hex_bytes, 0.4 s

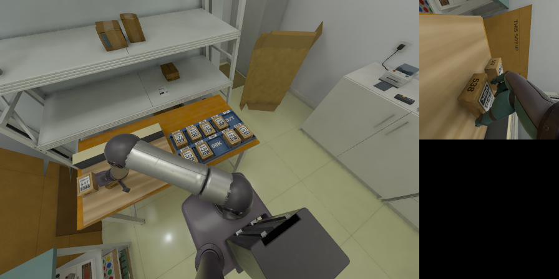R -590 817 277, -35 79 51, -83 0 -56, 63, tips 15 -6 125, 15 100 126, 7 43 74, -10 40 66, -21 39 60. Base. Camera 1619, 0 83 56, 100 0 0

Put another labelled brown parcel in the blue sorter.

8027F68048008008006548028338007FF7DA7FF800800800800800800800800800800800800
